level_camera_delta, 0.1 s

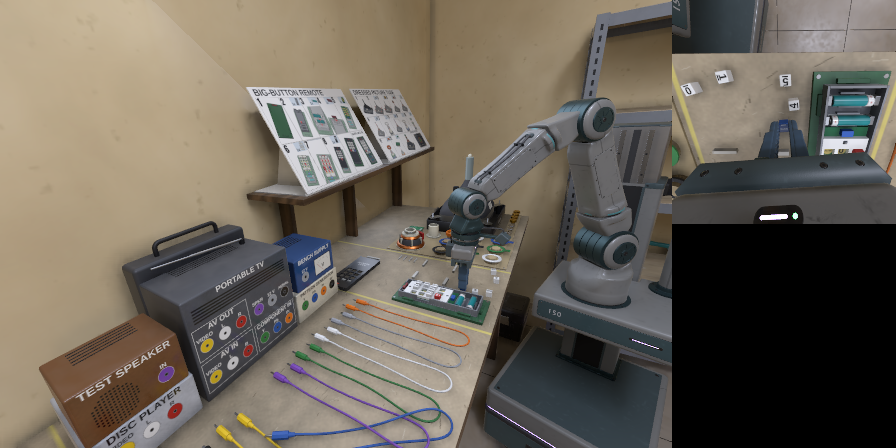R 304 457 727, 0 100 0, -51 0 -86, 13. Base. Camera 479, -3 33 94, 100 9 0

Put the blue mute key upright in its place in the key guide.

R500497500500500500498 B500500500
